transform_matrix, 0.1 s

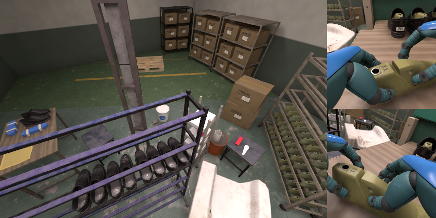R 543 180 56, -5 46 -89, 97 23 7, 37, tips 17 22 124, 24 72 126, 5 76 124. L 526 242 46, 15 -59 -79, -97 -24 0, 44, tips 15 -19 124, 20 -77 125, 4 -79 125. Base. Camera 888 772 1352, 12 72 -68, 98 -18 -2
right matrix: -0.230 0.972 -0.048 0.543 0.857 0.225 0.463 0.180 0.461 0.065 -0.885 0.056; gripper: 0.037; thumb: 0.017 0.022 0.124; index: 0.024 0.072 0.126; middle: 0.005 0.076 0.124
left matrix: 0.188 -0.971 0.148 0.526 -0.769 -0.239 -0.593 0.242 0.611 -0.002 -0.792 0.046; gripper: 0.044; thumb: 0.015 -0.019 0.124; index: 0.020 -0.077 0.125; middle: 0.004 -0.079 0.125
base: 0.000 0.000 0.000

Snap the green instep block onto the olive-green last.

right matrix: -0.227 0.973 -0.047 0.545 0.859 0.223 0.461 0.181 0.459 0.064 -0.886 0.055; gripper: 0.022; thumb: 0.019 0.062 0.108; index: 0.020 0.043 0.115; middle: 0.004 0.064 0.121
left matrix: 0.188 -0.971 0.146 0.528 -0.768 -0.238 -0.595 0.243 0.612 0.000 -0.791 0.045; gripper: 0.030; thumb: 0.019 -0.057 0.110; index: 0.021 -0.049 0.117; middle: 0.005 -0.064 0.121
